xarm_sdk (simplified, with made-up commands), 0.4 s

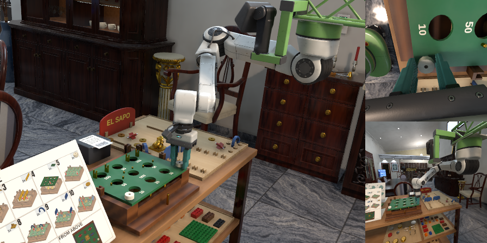R 642 290 102, 0 0 -100, 99 14 0, 34. Base. Camera -3 1368 720, 48 -80 -35, -84 -54 8
arm.set_servo_cartesian([641.9, 289.5, 102.5, 179.9, 0.0, 97.9])
arm.set_gripper_position(310)
base.move(0.0, 0.0, 0.0)

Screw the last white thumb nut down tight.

arm.set_servo_cartesian([642.1, 289.3, 102.2, 180.0, 0.0, 97.5])
arm.set_gripper_position(175)
